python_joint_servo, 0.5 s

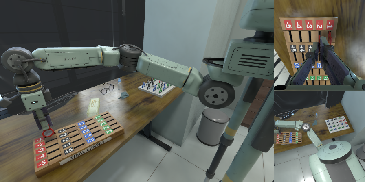R joints -7 104 -95 62 -75 93 -2, 730 397 114, -1 0 -100, 95 -33 -1, 3. Torso joints 579. Base. Camera 237 523 451, 49 -75 -44, -83 -55 2
arm.servo_j([-0.118, 1.823, -1.654, 1.084, -1.303, 1.621, -0.043])
arm.gripper.move(0.003)
torso.move(0.579)
base.move(0.000, 0.000, 0.000)

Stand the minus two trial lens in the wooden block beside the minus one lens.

arm.servo_j([-0.104, 1.781, -1.681, 1.125, -1.335, 1.564, -0.014])
arm.gripper.move(0.000)
